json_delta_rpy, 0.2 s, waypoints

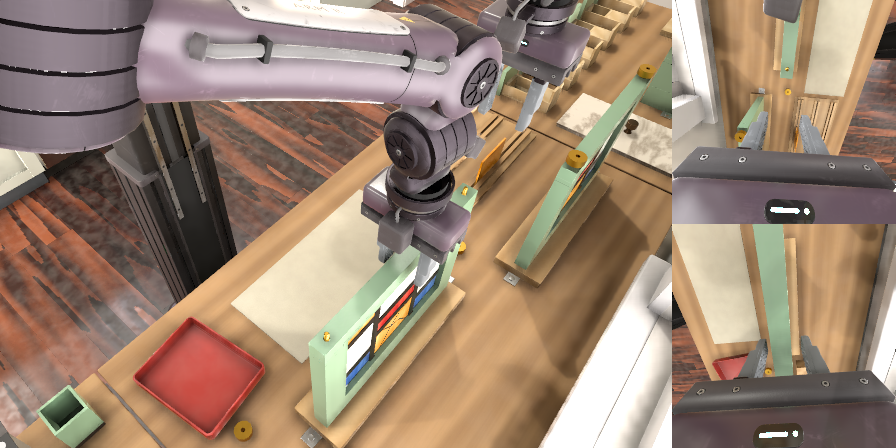R 449 2 253, 0 0 -100, 100 0 0, 44. L 446 202 368, 0 0 -100, -100 -1 0, 42. Base. Camera 615 -325 766, -41 48 -77, 76 65 0

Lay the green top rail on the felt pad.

{"right": {"position": {"x": -0.3, "y": -0.2, "z": 0.3}, "grip": 0.04}, "left": {"position": {"x": -0.1, "y": 0.1, "z": 0.0}, "grip": 0.25}, "base": {"forward": -0.1, "left": 0.1, "turn_left": 0.0}}
